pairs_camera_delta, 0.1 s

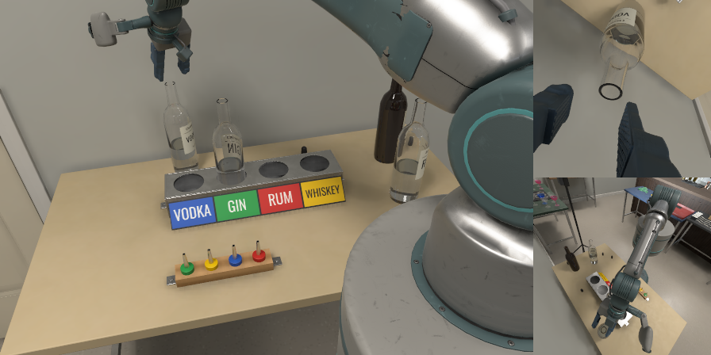R -262 -260 1048, -25 46 85, -84 34 -43, 49. Base. Camera 717, -5 -80 -60

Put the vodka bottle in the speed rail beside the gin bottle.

position x=+0 y=+23 z=+21 rotation rx=+0.1 ry=+0.0 rz=+0.0 | base forward=+0 left=+0 turn_left=+0.0
